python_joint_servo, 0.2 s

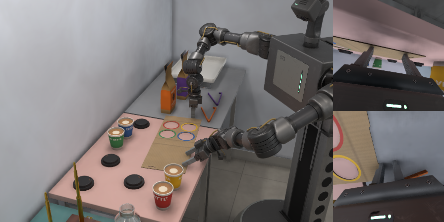R joints 87 70 -121 114 -59 -14 -23, 365 -467 12, 1 -1 -100, -46 -89 0, 24. L joints 69 7 -113 90 -12 -51 107, 565 -82 18, 65 -42 -63, 54 84 0, 80. Torso joints 736. Base. Camera 1168 1279 1058, -31 -83 -47, -94 34 1
right.servo_j([1.519, 1.226, -2.106, 1.983, -1.030, -0.247, -0.402])
right.gripper.move(0.024)
left.servo_j([1.209, 0.120, -1.973, 1.578, -0.203, -0.897, 1.861])
left.gripper.move(0.080)
torso.move(0.736)
base.move(0.000, 0.000, 0.000)

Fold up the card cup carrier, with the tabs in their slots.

right.servo_j([1.521, 1.211, -2.102, 1.984, -1.040, -0.238, -0.385])
left.servo_j([1.199, 0.119, -1.971, 1.554, -0.220, -0.871, 1.866])
torso.move(0.735)
